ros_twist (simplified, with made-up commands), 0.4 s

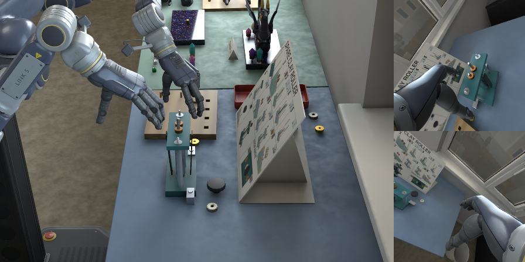R 361 -471 386, 0 0 -100, 100 0 0, 96, tips 15 -12 123, 21 106 124, 4 106 125, -13 107 122, -28 104 102. L 444 -116 191, 4 -2 -100, -71 70 -4, 96, tips 15 12 123, 24 -106 124, 6 -106 125, -10 -40 66, -22 -39 60. Base. Camera 531 -1569 1100, -3 83 -56, 100 1 -3

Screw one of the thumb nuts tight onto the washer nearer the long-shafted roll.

right_twist: {linear: {x: 0.000, y: 0.000, z: 0.000}, angular: {x: 0.00, y: 0.00, z: 0.00}}
right_gripper: {position: 0.096}
right_thumb: {thumb_x: 0.000, thumb_y: 0.000, thumb_z: 0.000}
right_index: {index_x: 0.000, index_y: 0.000, index_z: 0.000}
right_middle: {middle_x: 0.000, middle_y: 0.000, middle_z: 0.000}
right_ring: {ring_x: 0.000, ring_y: 0.000, ring_z: 0.000}
right_little: {little_x: 0.000, little_y: 0.000, little_z: 0.000}
left_twist: {linear: {x: 0.017, y: 0.026, z: 0.003}, angular: {x: 0.00, y: 0.00, z: 0.00}}
left_gripper: {position: 0.077}
left_thumb: {thumb_x: 0.000, thumb_y: -0.045, thumb_z: 0.005}
left_index: {index_x: 0.000, index_y: 0.029, index_z: 0.003}
left_middle: {middle_x: 0.000, middle_y: 0.033, middle_z: 0.000}
left_ring: {ring_x: 0.000, ring_y: 0.000, ring_z: 0.000}
left_little: {little_x: 0.000, little_y: 0.000, little_z: 0.000}
cmd_vel: {linear: {x: 0.000, y: 0.000}, angular: {z: 0.000}}
